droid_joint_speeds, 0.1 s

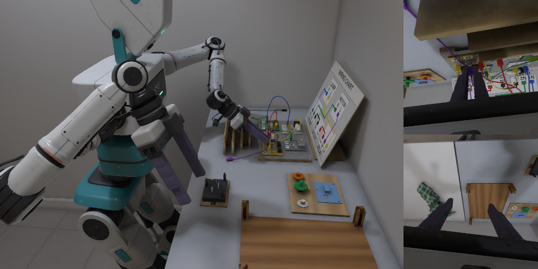R joints 106 93 -63 131 -80 105 -134, 344 -395 277, 43 -6 -90, 13 99 0, 89. L joints 100 49 -125 133 23 -73 107, 504 208 61, 75 4 -66, -5 100 0, 12. Torso joints 309. Base. Camera 489 -945 699, -18 86 -47, 98 18 -5

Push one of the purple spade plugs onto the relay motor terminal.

[0.00, 0.00, 0.00, 0.00, 0.00, 0.00, 0.00, 0.31, -0.12, -0.06, -0.01, -0.05, -0.11, -0.02, 0.07, 1.00, 0.000, 0.000, 0.000, 0.00]
